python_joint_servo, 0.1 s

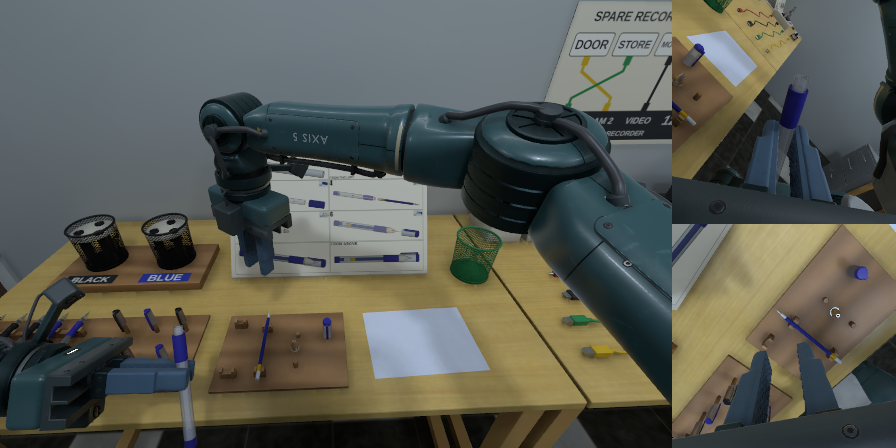R joints 106 -8 -99 58 -71 89 -78, 484 102 141, 0 1 -100, -59 -81 0, 24. L joints 97 88 -121 127 -7 45 -73, 315 161 123, 6 -99 -15, -80 -14 58, 11. Torso joints 245. Base. Camera 119 -3 439, 84 -3 -54, -4 -100 0
right.servo_j([1.852, -0.147, -1.720, 1.020, -1.232, 1.554, -1.364])
right.gripper.move(0.024)
left.servo_j([1.693, 1.538, -2.117, 2.218, -0.130, 0.782, -1.278])
left.gripper.move(0.011)
torso.move(0.245)
base.move(0.000, 0.000, 0.000)

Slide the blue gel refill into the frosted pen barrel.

right.servo_j([1.760, -0.131, -1.741, 1.071, -1.313, 1.482, -1.699])
left.servo_j([1.692, 1.536, -2.117, 2.217, -0.129, 0.783, -1.281])
left.gripper.move(0.000)
